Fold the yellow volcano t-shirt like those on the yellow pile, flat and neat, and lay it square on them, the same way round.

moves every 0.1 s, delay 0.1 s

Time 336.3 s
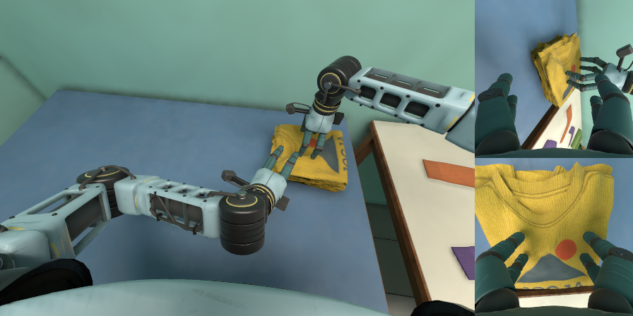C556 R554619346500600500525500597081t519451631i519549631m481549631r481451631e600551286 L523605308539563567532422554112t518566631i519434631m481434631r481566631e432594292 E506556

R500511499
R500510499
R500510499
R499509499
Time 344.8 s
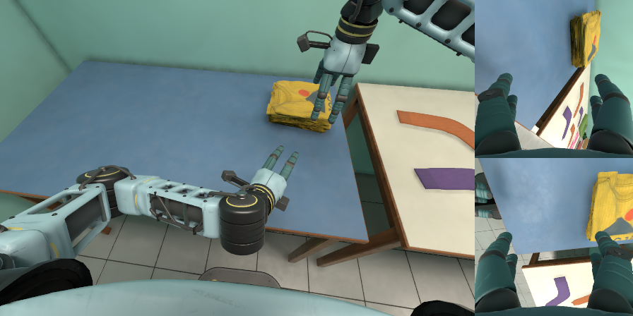C556 R550576345500600500525500597112t519433631i519566631m481566631r481434631e597534286 L523606308539563567532422554112t518566631i519434631m481434631r481566631e432594292 E506556

done
